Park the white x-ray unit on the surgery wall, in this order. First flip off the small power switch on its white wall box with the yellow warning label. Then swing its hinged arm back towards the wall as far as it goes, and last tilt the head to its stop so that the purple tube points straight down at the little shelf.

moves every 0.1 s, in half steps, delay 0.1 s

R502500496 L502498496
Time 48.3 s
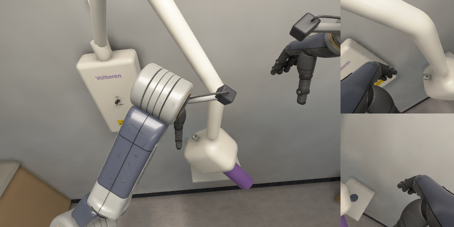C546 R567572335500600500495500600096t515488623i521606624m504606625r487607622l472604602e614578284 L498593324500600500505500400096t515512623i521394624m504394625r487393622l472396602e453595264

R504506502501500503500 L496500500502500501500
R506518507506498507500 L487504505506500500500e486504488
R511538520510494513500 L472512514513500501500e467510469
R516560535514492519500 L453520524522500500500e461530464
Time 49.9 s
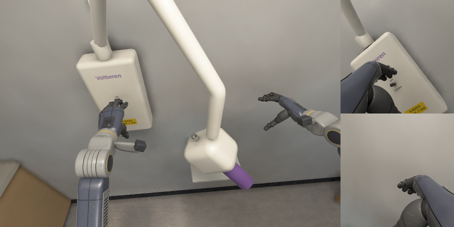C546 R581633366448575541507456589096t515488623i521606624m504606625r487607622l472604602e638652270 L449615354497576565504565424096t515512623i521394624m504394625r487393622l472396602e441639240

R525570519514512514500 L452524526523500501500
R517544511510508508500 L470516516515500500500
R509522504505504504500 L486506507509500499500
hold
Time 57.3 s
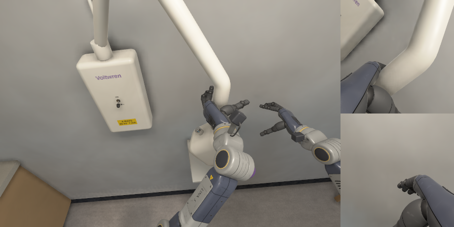C546 R585646370445566551517449584096t515488623i521606624m504606625r487607622l472604602e634665259 L540596357561506579579501439096t515513623i521394624m504394625r487393622l472396602e489653269

L540500582503492499500
L533500577503492497500
L528498572503492497500
R504498495 L522498566503492497500t500499500e534458523
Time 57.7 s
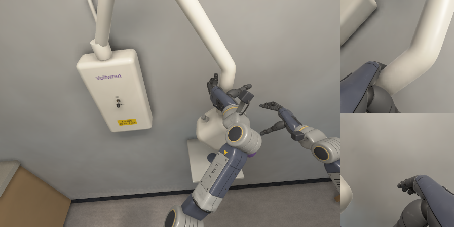C546 R585646371445566551517449584096t515488623i521606624m504606625r487607622l472604602e634665259 L546596376556503583583500444096t515513623i521394624m504394625r487393622l472396602e497646275

L519498558503492497500e531460519
L516498546503494499500e528466516
L513500536501496498500
L512500529t500501500
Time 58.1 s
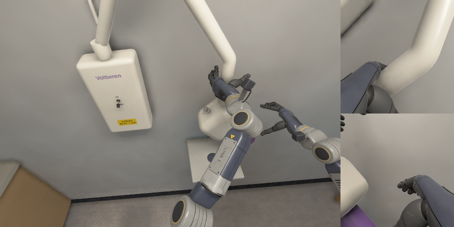C546 R586646371445566551517449584096t515488623i521606624m504606625r487607622l472604602e634665258 L549596387552501585585500448096t515511623i521394624m504394625r487393622l472396602e504639279

R501500498 L510500524502498501500
L509500519502498501500
L508500516501498498500
L507500514
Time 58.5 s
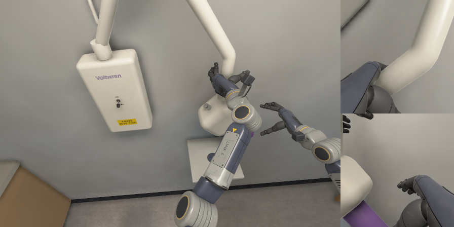C546 R585646370445566551517449584096t515488623i521606624m504606625r487607622l472604602e634665258 L550596393551500586586501449096t515513623i521394624m504394625r487393622l472396602e507635281

L509500510
L509500510
Lt500499500
hold
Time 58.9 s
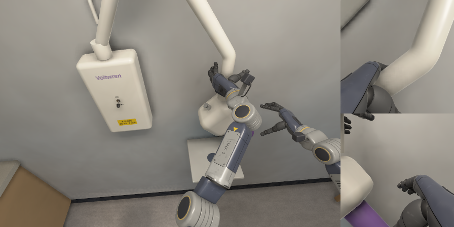C546 R585646370445566551517449584096t515488623i521606624m504606625r487607622l472604602e634665259 L549596393550500587587500450096t515513623i521394624m504394625r487393622l472396602e508634281

hold
R492514503497504501500
R482530506495508502500
R467552512488514502500
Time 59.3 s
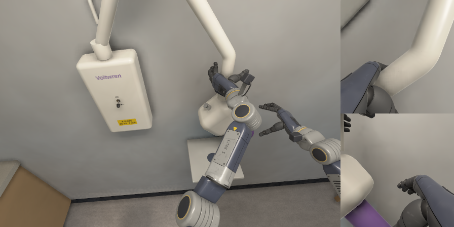C546 R584648370446567551519450585096t515488623i521606624m504606625r487607622l472604602e633665259 L549596393550500587587500450096t515512623i521394624m504394625r487393622l472396602e508634281

R453570519487520501500
R446578532487520501500
R449580539487518501500e449494524 Lt500499500
R456572542491512501500
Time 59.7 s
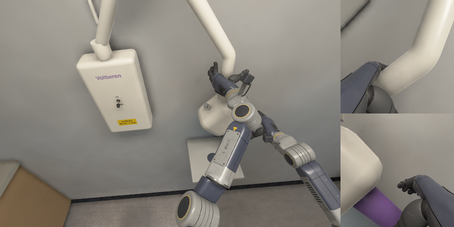C546 R573663376452571551531459586096t515488623i521606624m504606625r487607622l472604602e622668260 L549596393550500587587500450096t515513623i521394624m504394625r487393622l472396602e508634281

R461564542497506503500
R466554536500502506500 Lt500499500
R470544526500500511500 Lt500498500
R470534516500500520500 Lt500497500
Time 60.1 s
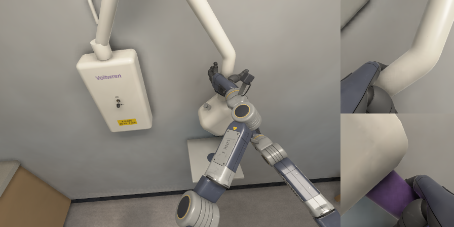C546 R564676384452571551536463586096t515488623i521607624m504606625r487607622l472604602e614665265 L549596393550500587587500450096t515511623i521394624m504394625r487393622l472396602e508634281

R461536505497500527500
R451542499497500533500i500497501 L512500507t500498501
R445538497498500536500i500496502
R441532495497498538500l500498501
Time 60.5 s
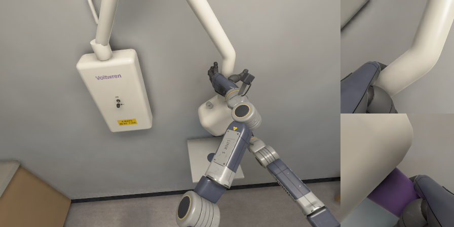C546 R556680386438560551543472586096t515488623i521607624m504606625r487607622l472606601e609665266 L549596393550500586586500450096t515509623i521394624m504394625r487393622l472396602e507634281

R440526494497498538500
R438522494497500538500i500496502l500498501
R435518495497500538500
R435512495498500536500i500495502
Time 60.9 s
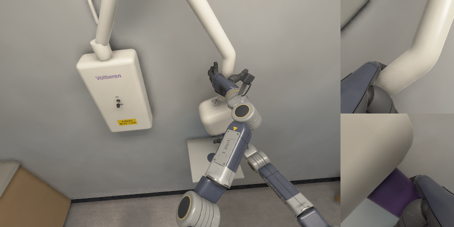C546 R546683385423540550549487586096t515488623i521607624m504606625r487607622l472604602e602665265 L549596393550501586586501450096t515509623i521394624m504394625r487393622l472396602e507634281

R440508494500500532500
R445504497501500524500
R451502497501500513500
R458502498501500507500l500499501
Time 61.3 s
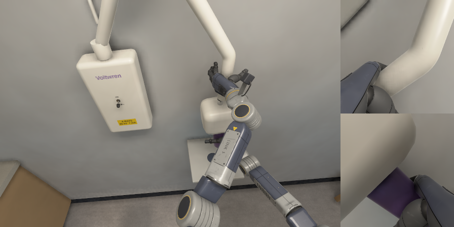C546 R536683385416523550551499586096t515487623i521607624m504606625r487607622l472604602e594663265 L549596393550501586586500450096t515509623i521394624m504394625r487393622l472396602e507634281

R461500499501498503500
R468500500l500501500 Lt501499500
R468500500i500495502
R468500500502500496500
